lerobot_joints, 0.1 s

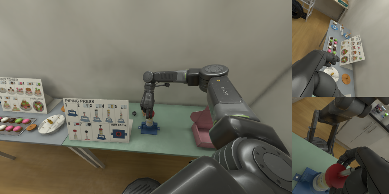R joints 92 47 -108 84 128 -87 -113, 404 -249 191, 0 -1 -100, -80 60 0, 52, tips 15 14 124, 24 81 126, 6 81 125, -10 40 62, -21 40 56. L joints -7 134 23 123 -111 55 -8, 495 301 542, 83 -37 -43, -29 -93 23, 96, tips 15 12 123, 21 -106 124, 4 -106 125, -13 -107 122, -28 -104 102. Torso joints 385. Base. Head -28 42. Camera 66 -39 684, 66 -35 -67, -47 -88 0
{"right_j1.pos": 92.2, "right_j2.pos": 47.4, "right_j3.pos": -107.8, "right_j4.pos": 83.5, "right_j5.pos": 128.1, "right_j6.pos": -87.4, "right_j7.pos": -113.3, "right_grip.pos": 54, "right_thumb_x.pos": 14.9, "right_thumb_y.pos": 13.7, "right_thumb_z.pos": 124.4, "right_index_x.pos": 24.3, "right_index_y.pos": 80.9, "right_index_z.pos": 125.5, "right_middle_x.pos": 6.3, "right_middle_y.pos": 80.8, "right_middle_z.pos": 125.1, "right_ring_x.pos": -9.9, "right_ring_y.pos": 40.2, "right_ring_z.pos": 62.1, "right_little_x.pos": -20.9, "right_little_y.pos": 39.5, "right_little_z.pos": 56.4, "left_j1.pos": -6.7, "left_j2.pos": 134.4, "left_j3.pos": 22.6, "left_j4.pos": 123.1, "left_j5.pos": -110.8, "left_j6.pos": 54.6, "left_j7.pos": -7.6, "left_grip.pos": 100, "left_thumb_x.pos": 15.0, "left_thumb_y.pos": 12.0, "left_thumb_z.pos": 123.1, "left_index_x.pos": 21.1, "left_index_y.pos": -105.7, "left_index_z.pos": 124.2, "left_middle_x.pos": 3.9, "left_middle_y.pos": -106.2, "left_middle_z.pos": 125.3, "left_ring_x.pos": -12.6, "left_ring_y.pos": -106.9, "left_ring_z.pos": 121.5, "left_little_x.pos": -28.1, "left_little_y.pos": -104.4, "left_little_z.pos": 102.2, "t1.pos": 385.4, "forward.pos": 0.0, "left.pos": 0.0, "turn_left.pos": 0.0, "pan.pos": -28.0, "tilt.pos": 41.9}

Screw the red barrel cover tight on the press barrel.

{"right_j1.pos": 92.8, "right_j2.pos": 56.6, "right_j3.pos": -108.1, "right_j4.pos": 91.3, "right_j5.pos": 129.6, "right_j6.pos": -71.1, "right_j7.pos": -90.9, "right_grip.pos": 39, "right_thumb_x.pos": 16.8, "right_thumb_y.pos": 35.2, "right_thumb_z.pos": 120.4, "right_index_x.pos": 23.0, "right_index_y.pos": 68.1, "right_index_z.pos": 123.7, "right_middle_x.pos": 6.3, "right_middle_y.pos": 70.0, "right_middle_z.pos": 123.1, "right_ring_x.pos": -9.9, "right_ring_y.pos": 40.2, "right_ring_z.pos": 59.1, "right_little_x.pos": -20.9, "right_little_y.pos": 39.5, "right_little_z.pos": 54.3, "left_j1.pos": -6.7, "left_j2.pos": 134.5, "left_j3.pos": 22.6, "left_j4.pos": 123.0, "left_j5.pos": -110.6, "left_j6.pos": 54.6, "left_j7.pos": -7.8, "left_grip.pos": 100, "left_thumb_x.pos": 15.0, "left_thumb_y.pos": 11.9, "left_thumb_z.pos": 123.1, "left_index_x.pos": 21.1, "left_index_y.pos": -105.6, "left_index_z.pos": 124.2, "left_middle_x.pos": 3.9, "left_middle_y.pos": -106.2, "left_middle_z.pos": 125.3, "left_ring_x.pos": -12.6, "left_ring_y.pos": -106.9, "left_ring_z.pos": 121.5, "left_little_x.pos": -28.1, "left_little_y.pos": -104.4, "left_little_z.pos": 102.2, "t1.pos": 384.5, "forward.pos": 0.0, "left.pos": 0.1, "turn_left.pos": 0.0, "pan.pos": -28.1, "tilt.pos": 41.9}
